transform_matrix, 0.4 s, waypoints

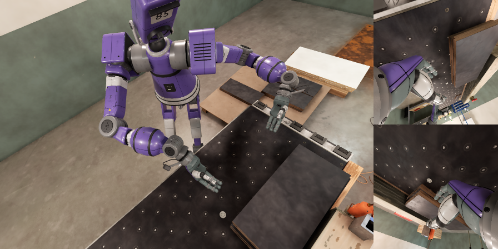R 530 221 153, 58 82 4, -4 8 -100, 61, tips 15 9 124, 21 85 125, 4 85 125, -13 86 122. L 252 497 161, 89 -45 9, -8 4 100, 62, tips 15 -9 124, 21 -86 125, 4 -85 126, -13 -86 121. Camera 774 224 878, -59 -15 -79, -6 99 -13
right matrix: 0.817 -0.041 0.575 0.530 -0.572 0.079 0.817 0.221 -0.078 -0.996 0.041 0.153; gripper: 0.061; thumb: 0.015 0.009 0.124; index: 0.021 0.085 0.125; middle: 0.004 0.085 0.125; ring: -0.013 0.086 0.122
left matrix: 0.451 -0.078 0.889 0.252 0.892 0.039 -0.450 0.497 0.000 0.996 0.087 0.161; gripper: 0.062; thumb: 0.015 -0.009 0.124; index: 0.021 -0.086 0.125; middle: 0.004 -0.085 0.126; ring: -0.013 -0.086 0.121

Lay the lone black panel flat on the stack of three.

done
